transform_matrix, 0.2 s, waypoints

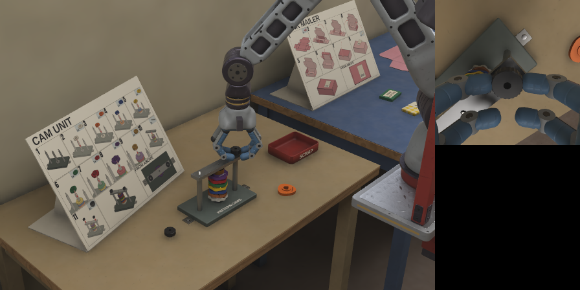R 674 322 907, 0 0 -100, -64 -77 0, 23, tips 19 -19 132, 18 20 132, -18 15 130, -18 -15 130. Base. Camera -290 1374 1746, 61 -62 -49, -71 -70 1
matrix: 0.769 -0.640 0.000 0.674 -0.640 -0.769 -0.001 0.322 0.000 0.001 -1.000 0.907; gripper: 0.023; thumb: 0.019 -0.019 0.132; index: 0.018 0.020 0.132; middle: -0.018 0.015 0.130; ring: -0.018 -0.015 0.130
base: 0.000 0.000 0.000

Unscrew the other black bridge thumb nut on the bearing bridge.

matrix: 0.772 -0.636 -0.001 0.674 -0.636 -0.772 0.000 0.322 -0.001 0.000 -1.000 0.906; gripper: 0.008; thumb: 0.019 -0.012 0.126; index: 0.018 0.006 0.122; middle: -0.018 0.007 0.123; ring: -0.018 -0.007 0.123
